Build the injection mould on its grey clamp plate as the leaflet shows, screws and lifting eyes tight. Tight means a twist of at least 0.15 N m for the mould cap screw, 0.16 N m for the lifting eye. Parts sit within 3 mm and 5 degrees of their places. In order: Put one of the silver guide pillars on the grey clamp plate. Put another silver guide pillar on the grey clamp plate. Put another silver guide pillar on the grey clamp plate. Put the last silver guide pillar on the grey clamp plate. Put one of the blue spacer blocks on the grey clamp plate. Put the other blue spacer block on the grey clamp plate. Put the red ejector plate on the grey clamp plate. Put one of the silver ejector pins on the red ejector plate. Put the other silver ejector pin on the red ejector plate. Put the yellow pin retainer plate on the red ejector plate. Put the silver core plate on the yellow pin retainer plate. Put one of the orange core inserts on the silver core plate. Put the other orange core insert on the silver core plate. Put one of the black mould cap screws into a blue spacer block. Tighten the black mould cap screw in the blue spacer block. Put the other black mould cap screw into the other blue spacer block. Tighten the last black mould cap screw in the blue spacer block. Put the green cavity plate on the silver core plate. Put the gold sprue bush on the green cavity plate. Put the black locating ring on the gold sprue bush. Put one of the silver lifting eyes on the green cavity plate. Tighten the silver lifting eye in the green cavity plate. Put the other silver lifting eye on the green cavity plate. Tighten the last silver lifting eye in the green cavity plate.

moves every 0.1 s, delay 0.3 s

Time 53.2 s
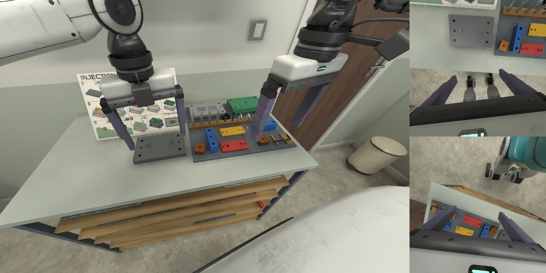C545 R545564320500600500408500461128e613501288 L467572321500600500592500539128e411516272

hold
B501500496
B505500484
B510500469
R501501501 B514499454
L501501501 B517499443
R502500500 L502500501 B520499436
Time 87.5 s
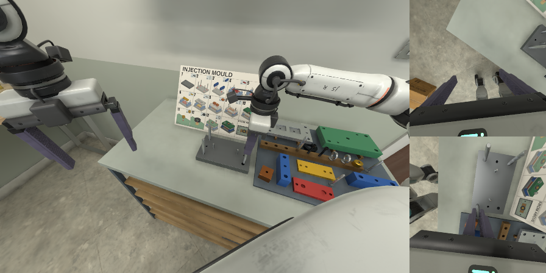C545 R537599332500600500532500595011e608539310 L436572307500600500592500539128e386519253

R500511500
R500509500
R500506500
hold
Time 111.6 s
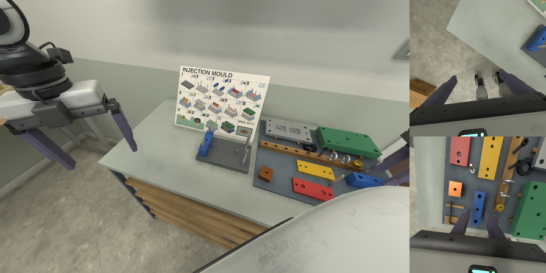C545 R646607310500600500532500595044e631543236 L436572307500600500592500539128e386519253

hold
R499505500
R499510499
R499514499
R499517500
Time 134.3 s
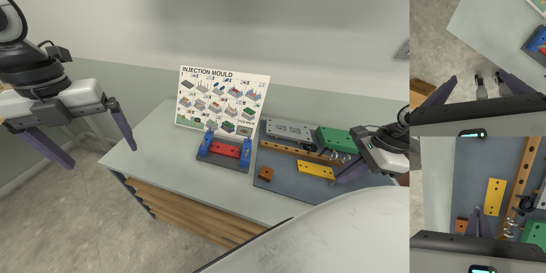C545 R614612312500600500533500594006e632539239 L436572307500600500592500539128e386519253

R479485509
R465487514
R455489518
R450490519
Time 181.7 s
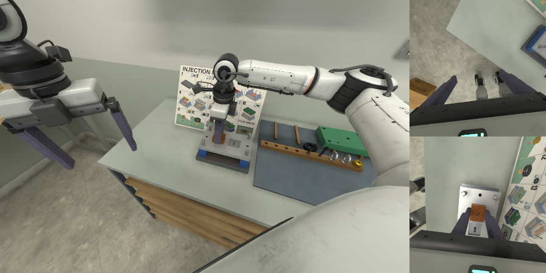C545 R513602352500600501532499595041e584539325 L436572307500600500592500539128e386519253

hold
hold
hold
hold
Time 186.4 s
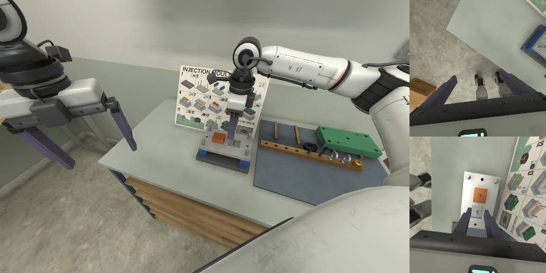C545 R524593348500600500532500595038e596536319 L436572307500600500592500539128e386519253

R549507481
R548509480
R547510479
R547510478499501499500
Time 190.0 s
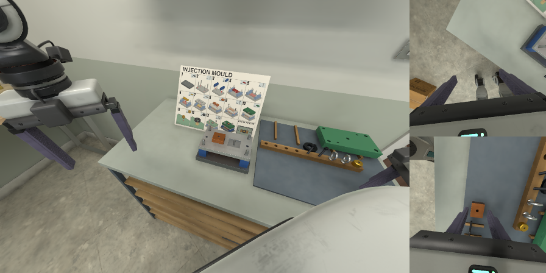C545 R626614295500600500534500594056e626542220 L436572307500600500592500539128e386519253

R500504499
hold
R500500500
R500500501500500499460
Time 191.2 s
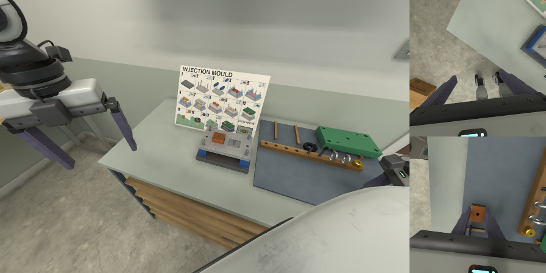C545 R626619295500600500535500594041e626544220 L436572307500600500592500539128e386519253

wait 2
R500494500
R499489501
R493487505
R485487511
R475487519e508501521
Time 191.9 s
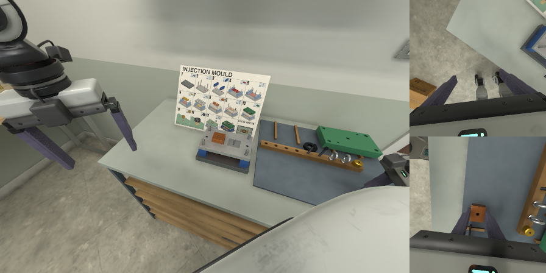C545 R626619295500600500535500594041e626543220 L436572307500600500592500539128e386519253

R467487526e511503532
R461487529500499500500
R459487529
R458486529
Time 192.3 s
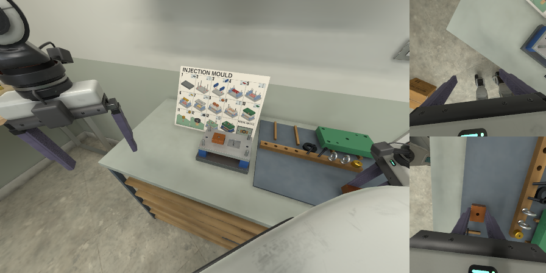C545 R618614301500600500535500594041e628544225 L436573307500600500592500539128e386519253

R457487528e504502550
R456487527
R456486526
R456486524
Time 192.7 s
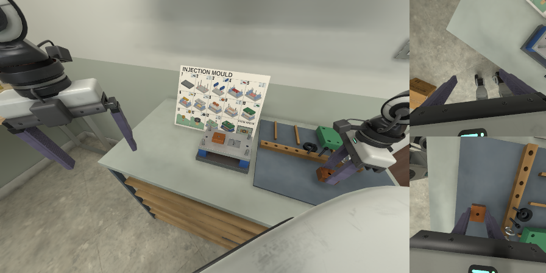C545 R600607314500600499534500594041e633541244 L436572307500600500592500539128e386519253

R456486524501499500500
R455486523
R454486522
R453486521
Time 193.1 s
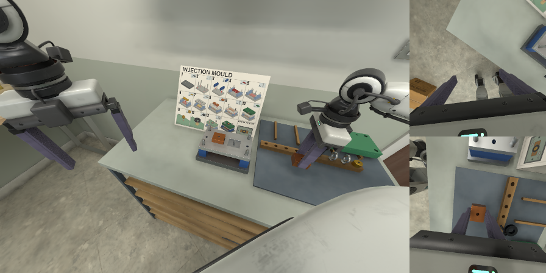C545 R580602326500600500534500594041e632541268 L436572307500600500592500539128e386519253

R453487520500499501500
R453487520
R453488519
R452492517e463491537
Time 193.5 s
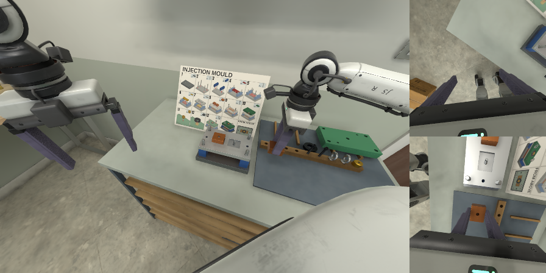C545 R560596335501600500533500594041e623539291 L436572307500600500592500539128e386519253

R454495515e463491532
R462497512e469495524
R472499508e477498516
R484503505e488499508
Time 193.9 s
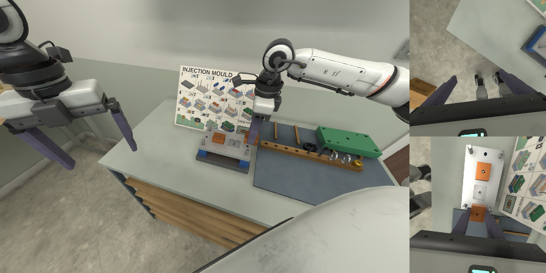C545 R539593344500600499532501595041e608536310 L436572307500600500592500539128e386519253

R494505502
R499503500500499500500
hold
hold
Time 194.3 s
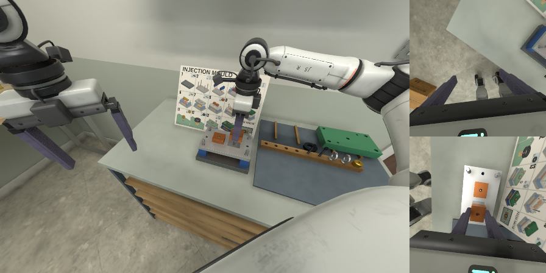C545 R528594347500600500533500595041e597535318 L436572307500600500592500539128e386519253

hold
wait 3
R500502500
R500505500
R500507500501500501500
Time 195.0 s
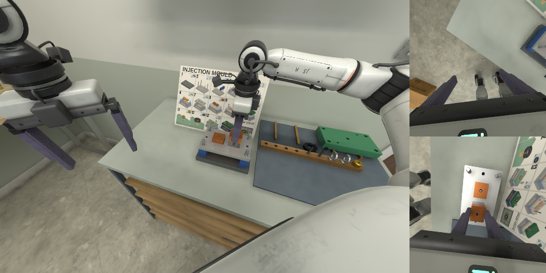C545 R528594347500600500532500595041e597535318 L436572307500600500592500539128e386519253

R500506500
R500509500
R500513500
R500513500
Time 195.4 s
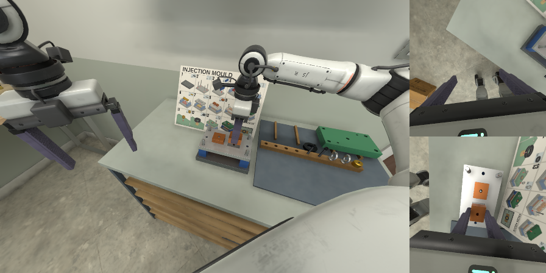C545 R528597347499600501532500595041e598536318 L436572307500600500592500539128e386519253

R500509500
R500508500
R500510500
R501509499
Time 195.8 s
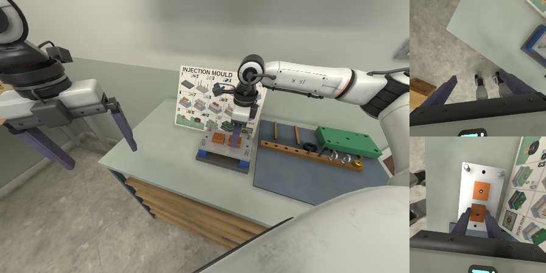C545 R528602347499600500532500595041e598538318 L436572307500600500592500539128e386519253

hold
hold
R500510500
R500511500
hold
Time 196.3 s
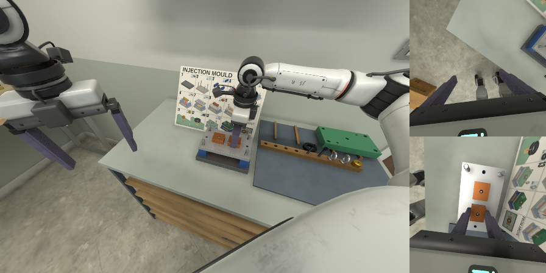C545 R528603348499600501532499595041e598538318 L436572307500600500592500539128e386519253

hold
R501506499
R501503499
R500499499
R500496500
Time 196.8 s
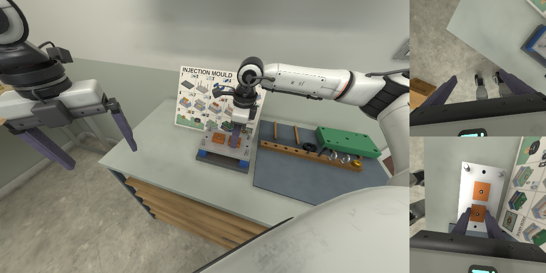C545 R528603348499600501532499595041e598538318 L436572307500600500592500539128e386519253

hold
hold
hold
R500497499499501499513
hold
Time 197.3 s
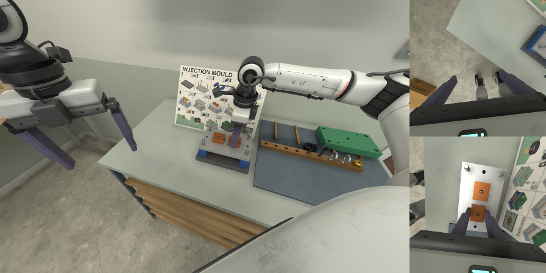C545 R528603347499600501532499595041e598538318 L436572307500600500592500539128e386519253

hold
hold
hold
hold
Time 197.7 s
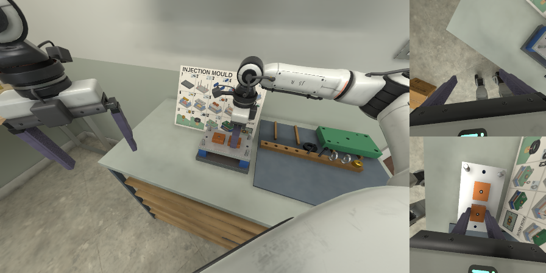C545 R528602347500600501532499595051e598538318 L436572307500600500592500539128e386519253

hold
hold
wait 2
R501495500
R501491500
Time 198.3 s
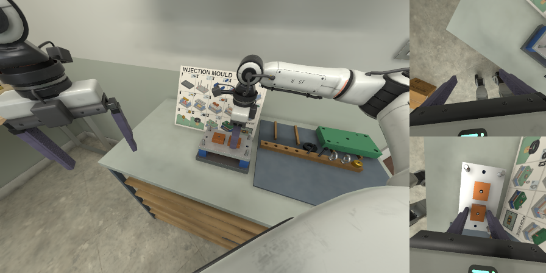C545 R528602347500600500532500595054e597538318 L436572307500600500592500539128e386519253

R500489500
R500490500
R500493500
hold
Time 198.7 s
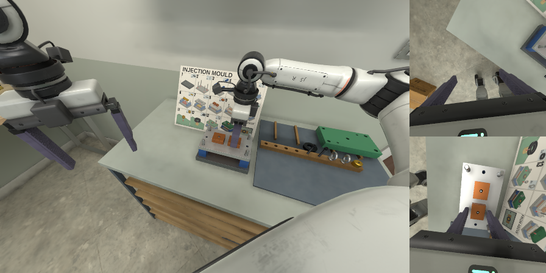C545 R528599347500600500532500595054e598537318 L436572307500600500592500539128e386519253

hold
R500501500500500500460
R500500500500500500460
R500500500500500500460
hold
R500500500500500500460
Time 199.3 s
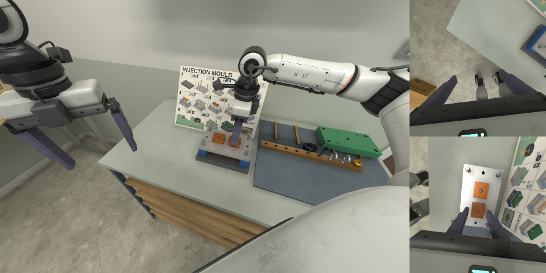C545 R528597347500600500532500595054e597537318 L436572307500600500592500539128e386519253

R500500500500500500471
hold
hold
R500501500
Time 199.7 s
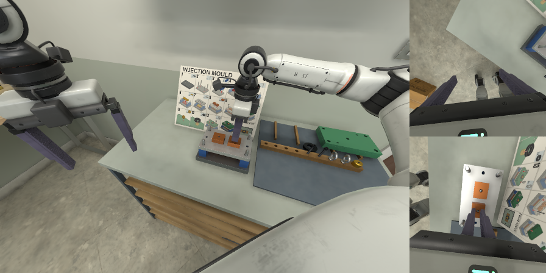C545 R528597347500600500532500595014e597537318 L436572307500600500592500539128e386519253

R500504500
R500508500
R500511500
R500511500
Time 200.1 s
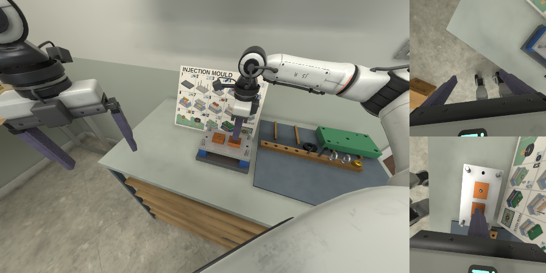C545 R528597347500600500532500595000e597537318 L436572307500600500592500539128e386519253

R501513500
R501516500
R501517500
hold
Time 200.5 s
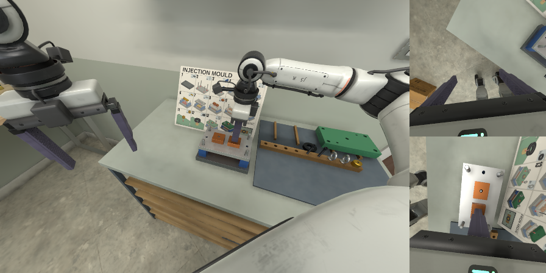C545 R528600348500600501532499595000e598538319 L436572307500600500592500539128e386519253

hold
R501511500
R501504500
R504492500
R509481500500499500527
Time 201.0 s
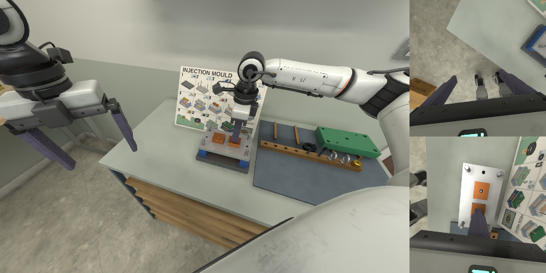C545 R528600348500600501532499595000e598538319 L436572307500600500592500539128e386519254

R520480500
R532489499500499500500
R542497499500498500500
R549501499500498500500
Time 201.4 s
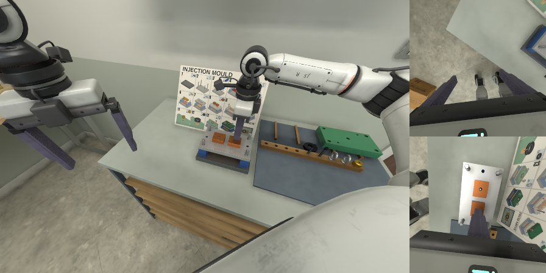C545 R530595347500600500532500595000e599536317 L436572307500600500592500539128e386519253

R552503498500498500500
R552504498500498500500
R552505498499498499500
R552505499499498499500
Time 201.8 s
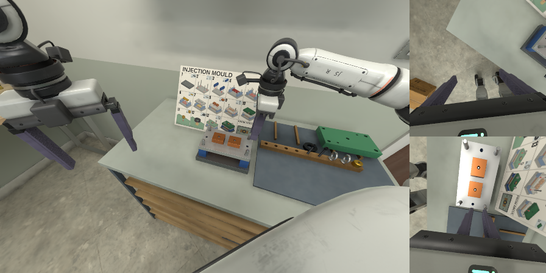C545 R548593346500600500530500596027e611537307 L436572307500600500592500539128e386519253

R551505499
R551505498500498500500
R552506498
R551506499500498499500e512504474
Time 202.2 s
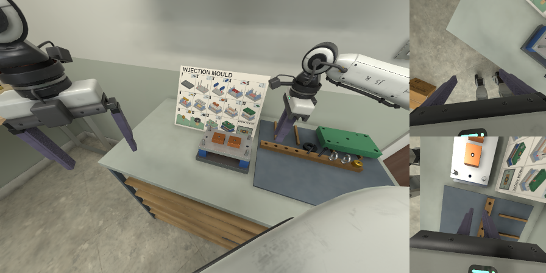C545 R571595346500600500526500596027e623539292 L436572307500600500592500539128e386519253

R547505499500498499500e508506479 Le500502500
R541504499
R529503499500499499500
R518502499500499499500
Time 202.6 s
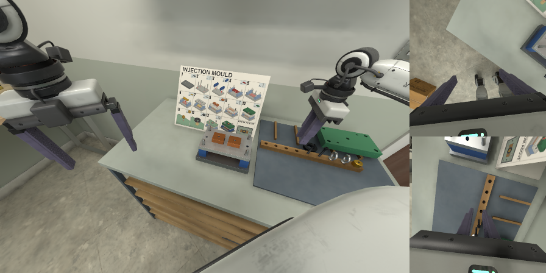C545 R591597345499600500524500597027e629540279 L436572307500600500592500539128e386519253

R508501500
hold
hold
R500500500
